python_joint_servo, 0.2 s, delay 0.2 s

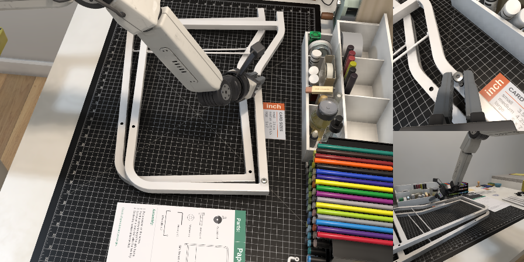R joints -4 78 72 107 45 34, 715 175 73, 48 72 -50, 83 -55 0, 12. Camera 670 -578 913, -8 57 -82, 99 13 -1
arm.servo_j([-0.076, 1.354, 1.252, 1.860, 0.792, 0.596])
arm.gripper.move(0.012)

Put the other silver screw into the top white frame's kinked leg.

arm.servo_j([-0.076, 1.386, 1.224, 1.864, 0.793, 0.590])
arm.gripper.move(0.008)
